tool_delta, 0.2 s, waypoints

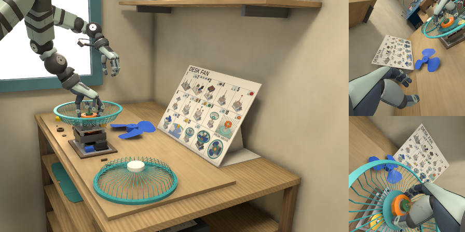R -281 343 1090, 0 100 0, 98 0 20, 49, tips 12 7 105, 20 69 105, 5 69 105, -8 34 52. L -271 257 1424, 0 100 0, -87 0 49, 29, tips 12 -18 105, 20 -60 105, 5 -60 106, -8 -34 56. Base. Camera 469, 1 30 96, 100 -4 0

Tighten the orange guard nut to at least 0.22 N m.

R498501501500500448506t500496500i500504500m500504501r500500500 L500498500500500500499t500500500i500500500m500500500r500500499 B500500500
